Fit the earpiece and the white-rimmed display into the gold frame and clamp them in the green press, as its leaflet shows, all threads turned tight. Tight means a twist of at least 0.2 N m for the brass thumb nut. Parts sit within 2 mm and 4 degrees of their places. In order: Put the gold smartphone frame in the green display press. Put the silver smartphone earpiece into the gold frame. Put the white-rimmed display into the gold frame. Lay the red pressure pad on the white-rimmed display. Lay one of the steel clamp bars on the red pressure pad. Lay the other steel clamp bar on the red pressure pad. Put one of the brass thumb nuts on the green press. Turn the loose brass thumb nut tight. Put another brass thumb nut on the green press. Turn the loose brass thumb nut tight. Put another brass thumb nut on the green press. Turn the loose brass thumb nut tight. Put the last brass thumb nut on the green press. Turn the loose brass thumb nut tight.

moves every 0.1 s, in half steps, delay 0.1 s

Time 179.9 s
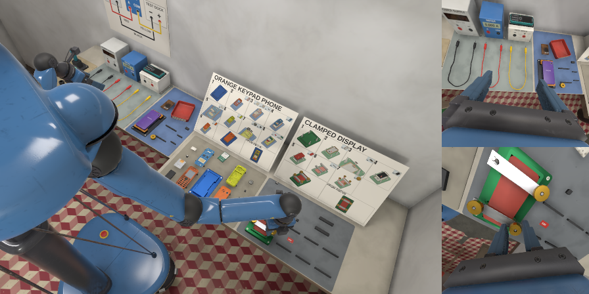C553 R569754341500600500592500539032e489699336 L378711486540577550578500437094e351712392

R500498500500386500500
R500498500500386500500
R500500500500386500500
R500500500498388500500
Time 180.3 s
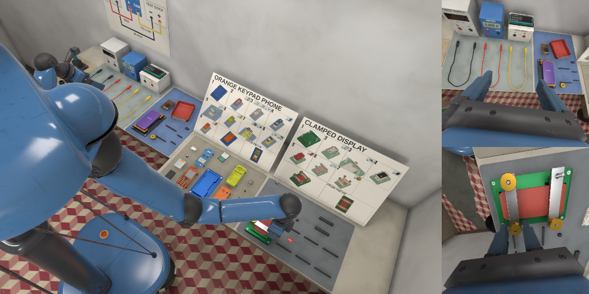C553 R569754341500600500529499596032e489699336 L378711486540577550578500437094e351712392

R500500500498388500500
R498500500500388500500
R500498500500386500500
R500498500500386500500
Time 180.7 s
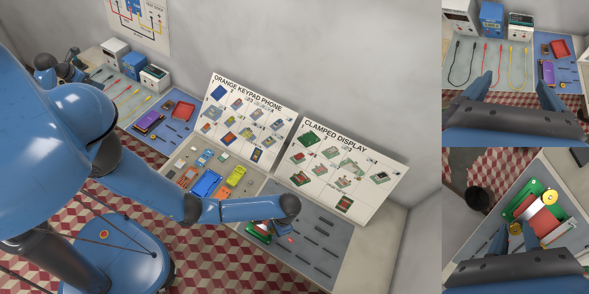C553 R569754341500600500445500583032e489699336 L378711486540577550578500437094e351712392

R500500500500388500500
R500500500498388500500
R500500500498386500500
R500500500500386500500
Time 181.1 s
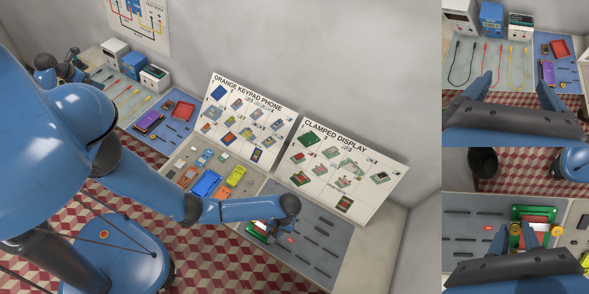C553 R569754341500600500401500511032e489699336 L378711486540577550578500437094e351712392

R500498500500386500500
R500498500500388500500
R498500500500388500500
R500500500500386500500
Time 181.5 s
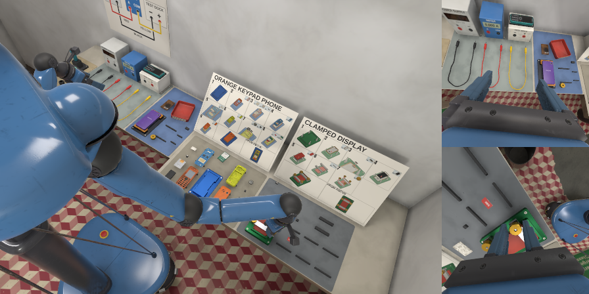C553 R569754341500600500428500431032e489699336 L378711486540577550578500437094e351712392

R500500500500392500480
R500498500500420500500
R500500500500454500500
R500500500500480500500
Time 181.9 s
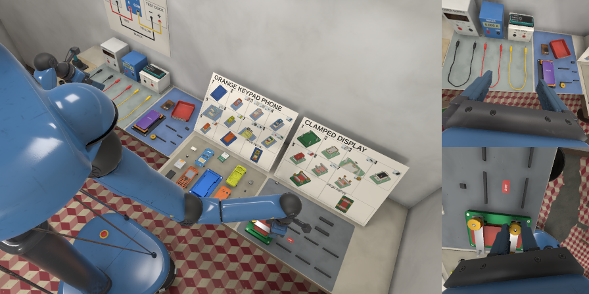C553 R569754341500600500481500402025e489699336 L378711486540577550578500437094e351712392

R500500500500494500500
hold
hold
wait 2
R500500500500548500500
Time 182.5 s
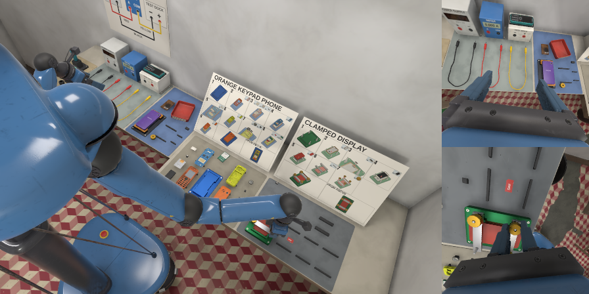C553 R569754341500600500484500401025e489699336 L378711486540577550578500437094e351712392

R500500500500598500500
R500500500500612500500
R500500500500612500500
R500500500500614500500
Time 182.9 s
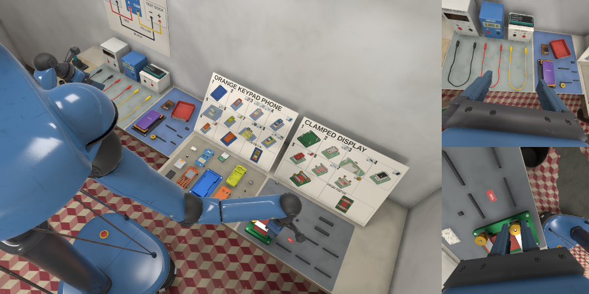C553 R569754341500600500418500443025e489699336 L378711486540577550578500437094e351712392

R500500500500614500500
R500500500500612500500
R500500500500612500500
R500500500500614500500
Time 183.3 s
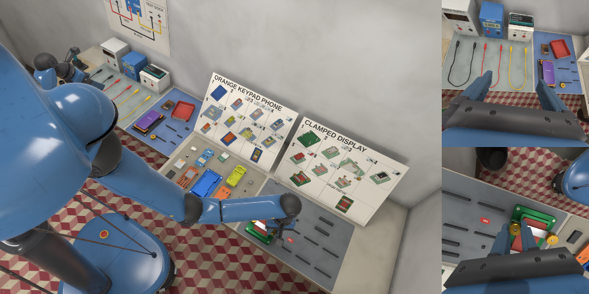C553 R569754341500600500404500527025e489699336 L378711486540577550578500437094e351712392

R500500500500614500500
R498500500500614500500
R498500500500614500500
R498500500500612500500
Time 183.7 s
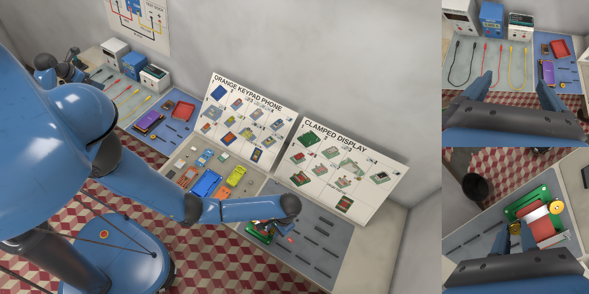C553 R569754341500600500460500592025e489699336 L378711486540577550578500437094e351712392

R498500500500612500500
R498500500500614500500
R498500500500614500500
R498500500500614500500
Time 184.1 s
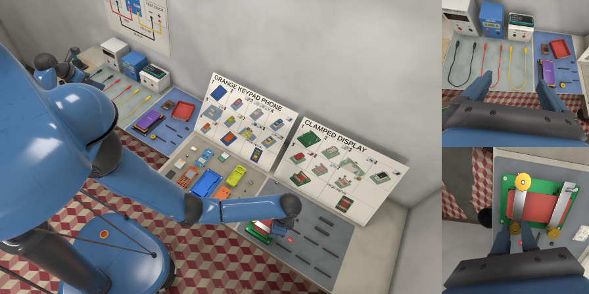C553 R569754341500600500545500590025e489699336 L378711486540577550578500437094e351712392

R498500500500614500500
R498500500500612500500
R498500500500612500500
R498500500500614500500
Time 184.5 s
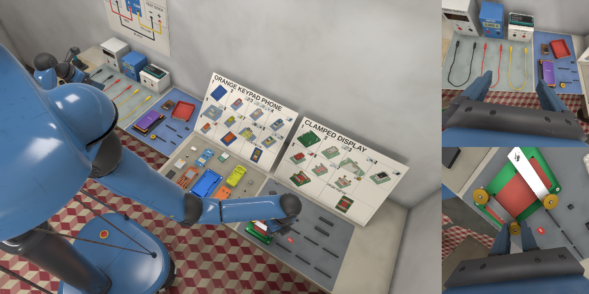C553 R569754341500600500597500523025e489699336 L378711486540577550578500437094e351712392

R498500500500614500500
R498500500500612500500
R500500500500612500500
R500500500500614500500
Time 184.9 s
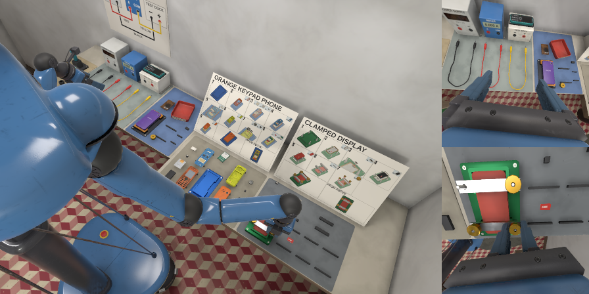C553 R569754341500600500580500440025e489699336 L378711486540577550578500437094e351712392

R500500500500608500510
R500500500500580500507
R500500500500548500500
R500500500500522500500
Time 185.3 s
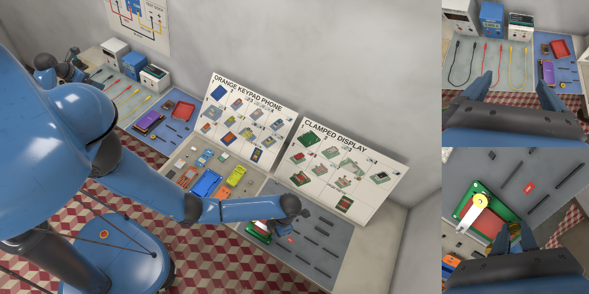C553 R569754341500600500530500405025e489699336 L378711486540577550578500437094e351712392

hold
hold
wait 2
R500498500500450500500
R500498500500402500500
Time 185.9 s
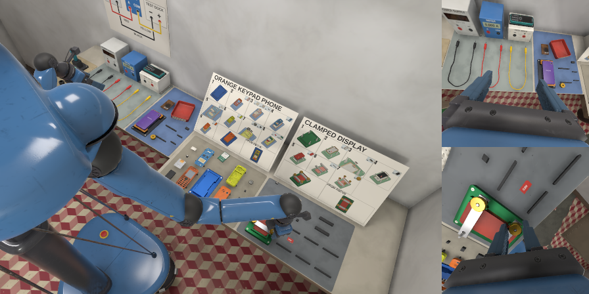C553 R569754341500600500533500406032e489699336 L378711486540577550578500437094e351712392

R500500500500388500500
R500500500500388500500
R500500500500388500500
R500498500500386500500
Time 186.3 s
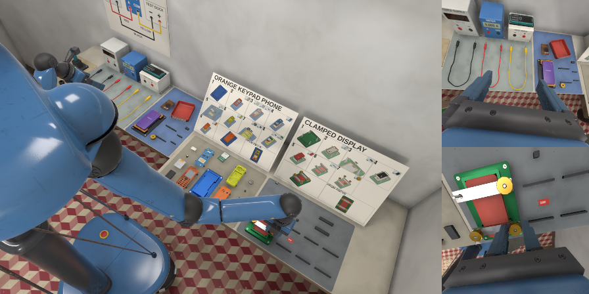C553 R569754341500600500593500464032e489699336 L378711486540577550578500437094e351712392

R500498500500386500500
R498500500500386500500
R498500500500388500500
R500500500500388500500
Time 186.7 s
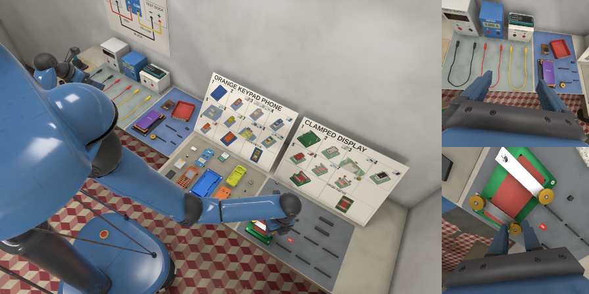C553 R569754341500600500587500549032e489699336 L378711486540577550578500437094e351712392

R500500500500386502500
R500500500500386502500
R500498500500388500500
R500498500500388500500
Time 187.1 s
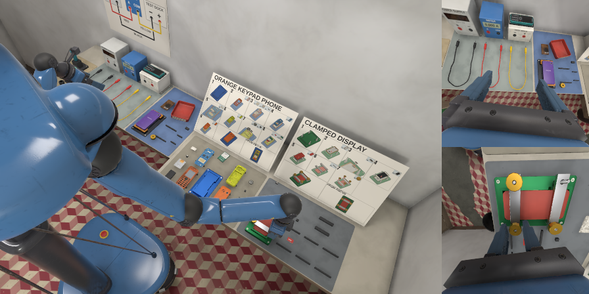C553 R569754341500600500518500598032e489699336 L378711486540577550578500437094e351712392

R500500500500386500500
R500500500500386500500
R500500500500388500500
R500500500500388500500
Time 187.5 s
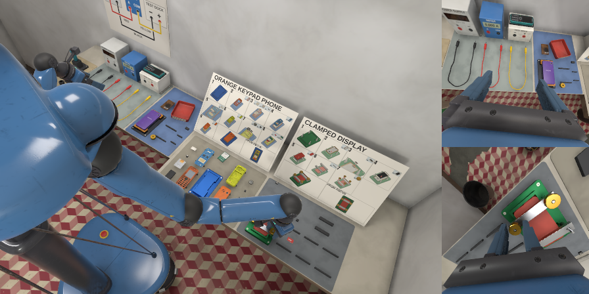C553 R569754341500600500436500577032e489699336 L378711486540577550578500437094e351712392

R500500500500386500500
R500498498500386500500
R500498500500388500500
R500500500500388500500
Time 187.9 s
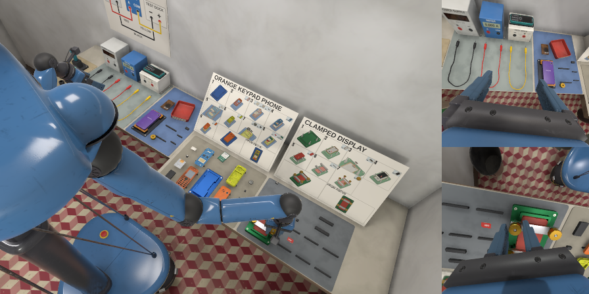C553 R569754341500600500400500500032e489699336 L378711486540577550578500437094e351712392

R500500500500386500500
R500500500500386500500
R500498500500386500500
R500498500500394500480
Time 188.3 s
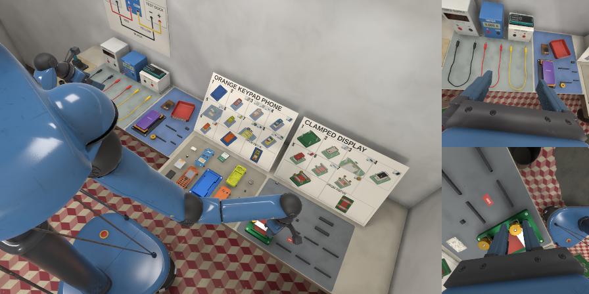C553 R569754341500600500436500423032e489699336 L378711486540577550578500437094e351712392

R500500500500422500500
R500500500500452500500
R500500500502478500500
hold
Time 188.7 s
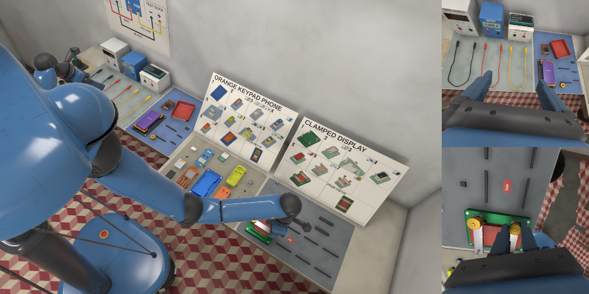C553 R569754341500600500483500401025e489699336 L378711486540577550578500437094e351712392

hold
hold
hold
R500500500500550500500
R500500500500598500500
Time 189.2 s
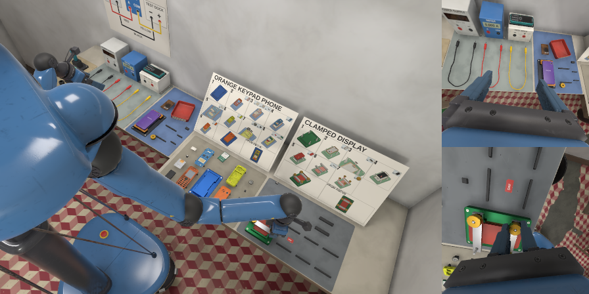C553 R569754341500600500468500405025e489699336 L378711486540577550578500437094e351712392

R500500500500612500500
R500500500500612500500
R500500500500612500500
R500500500500614500500
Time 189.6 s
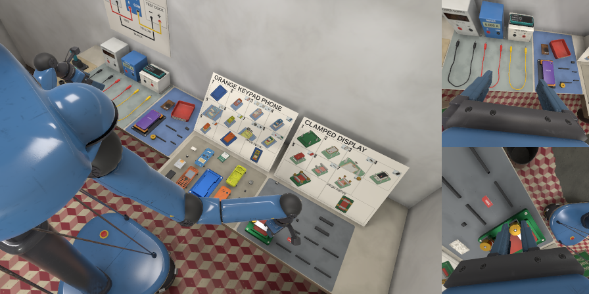C553 R569754341500600500407500463025e489699336 L378711486540577550578500437094e351712392

R500500500500614500500
R500500500500614500500
R500500500500614500500
R500500500500612500500
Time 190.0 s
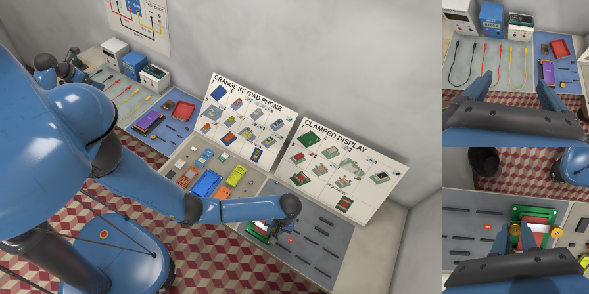C553 R569754341500600500412500548025e489699336 L378711486540577550578500437094e351712392

R500500500500612500500
R500500500500614500500
R498500500500614500500
R498500500500612500500
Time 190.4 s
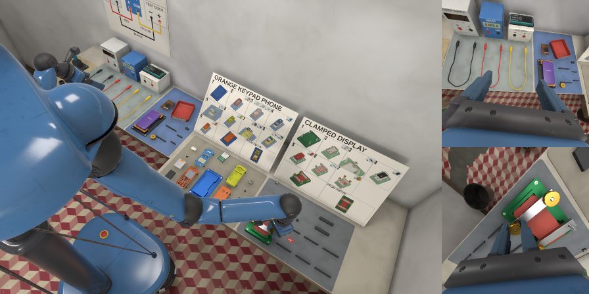C553 R569754341500600500481500598025e489699336 L378711486540577550578500437094e351712392

R498500500500612500500
R498500500500614500500
R498500500500614500500
R498500500500614500500
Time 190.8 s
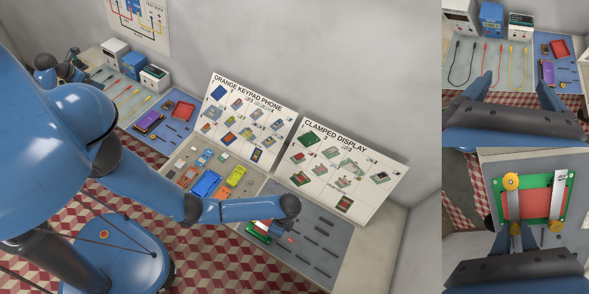C553 R569754341500600500563500578025e489699336 L378711486540577550578500437094e351712392

R498500500500614500500
R500500500500612500500
R500500500500612500500
R500500500500614500500
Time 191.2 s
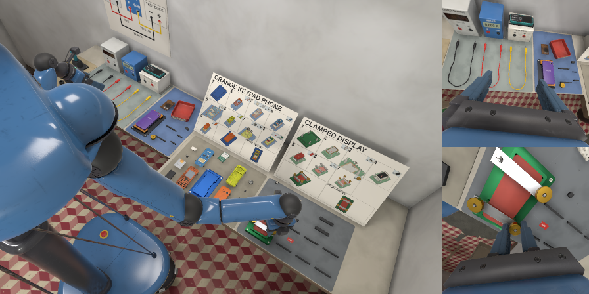C553 R569754341500600500600500502025e489699336 L378711486540577550578500437094e351712392

R500500500500614500500
R500500500500614500500
R500500500500612500500
R500500500500606500510
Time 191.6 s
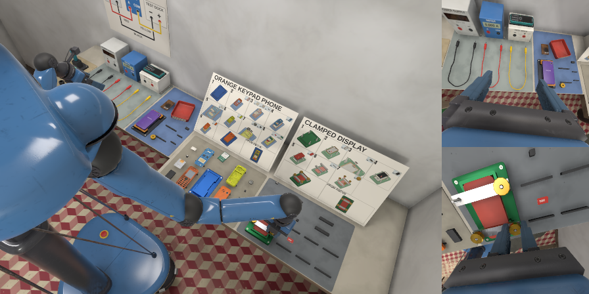C553 R569754341500600500565500424025e489699336 L378711486540577550578500437094e351712392

R500500500500580500507
R500500500500548500500
R500500500500522500500
hold
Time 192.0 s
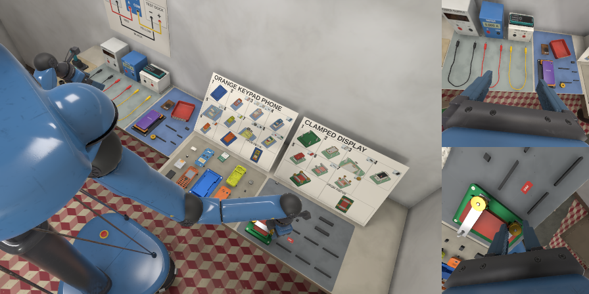C553 R569755341500600500528500404032e489699336 L378711486540577550578500437094e351712392

hold
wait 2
R500498500500452500500
R500498500500402500500
R500500500500388500500
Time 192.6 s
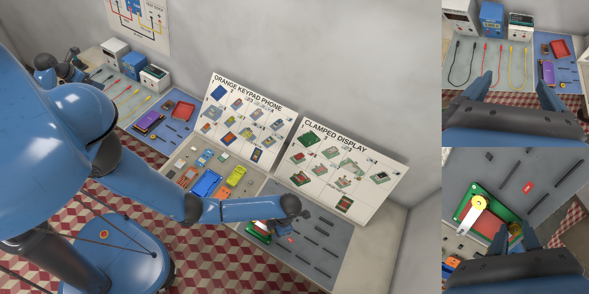C553 R569754341500600500552500415032e489699336 L378711486540577550578500437094e351712392

R498500500500388500500
R498500500500386500500
R500500500500386500500
R500500500500388500500
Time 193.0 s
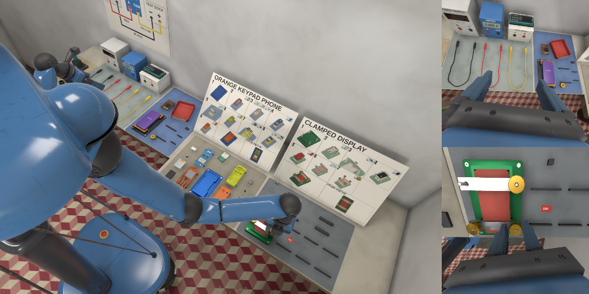C553 R569754341500600500599500486032e489699336 L378711486540577550578500437094e351712392

R500498500500388500500
R500498500500386502500
R500500500500386502500
R500500500500388500500
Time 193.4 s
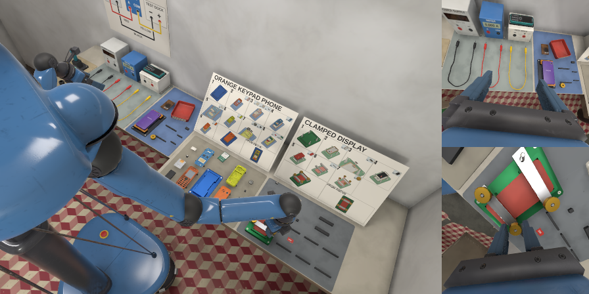C553 R569754341500600500574500567032e489699336 L378711486540577550578500437094e351712392

R500500498500388500500
R500500500500386500500
R500498500500386500500
R500498500500386500500
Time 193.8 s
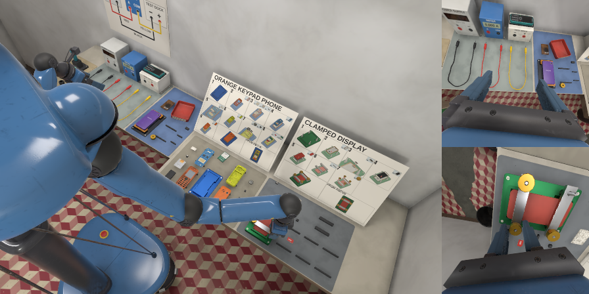C553 R569754341500600500496500600032e489699336 L378711486540577550578500437094e351712392

R500500500500388500500
R500500500500388500500
R500500500500388500500
R500500500500386500500
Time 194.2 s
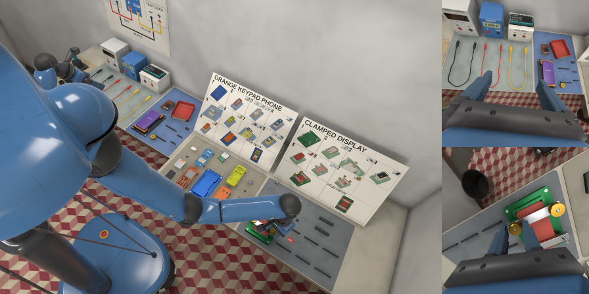C553 R569754341500600500421500561032e489699336 L378711486540577550578500437094e351712392

R500498500500386500500
R498498500500388500500
R500500500500388500500
R500500500500386500500
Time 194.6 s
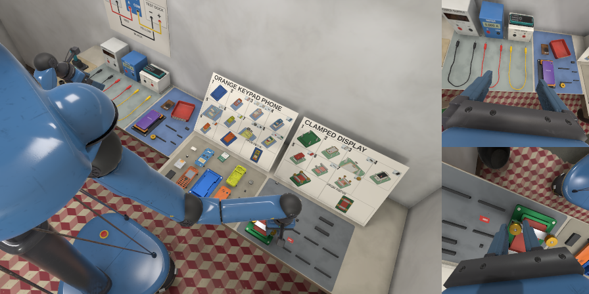C553 R569754341500600500402500479032e489699336 L378711486540577550578500437094e351712392

R500500500500386500500
R500500500500388498500
R500498500500392498480
R498498498500420500500
